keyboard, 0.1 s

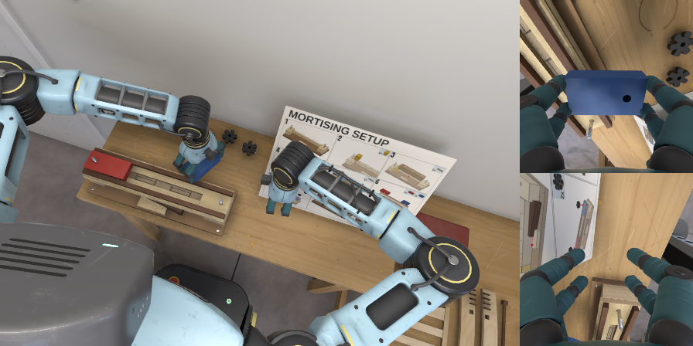R 114 826 258, 0 100 0, -14 0 -99, 45, tips 19 -31 131, 19 31 131, -19 31 131, -19 -31 131. L -84 816 344, 0 100 0, 70 0 72, 81, tips 19 48 131, 19 -49 132, -19 -49 132, -19 48 131. Base. Camera 1757, 8 93 36, 100 -8 0

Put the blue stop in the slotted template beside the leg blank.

L> d4 r2 s11 e9 x15
